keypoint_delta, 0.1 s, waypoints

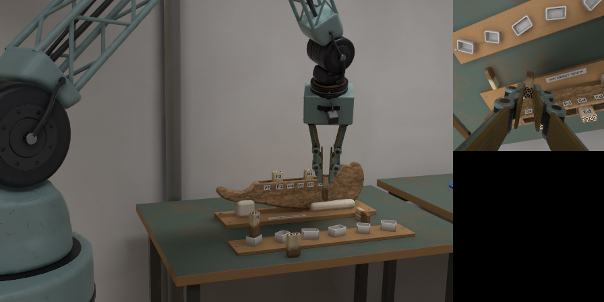R 264 366 1497, 6 94 33, -99 1 16, 15. Base. Camera 516, 0 20 98, 100 -1 0

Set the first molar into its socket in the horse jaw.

R506480515455500510485499491 B500500500
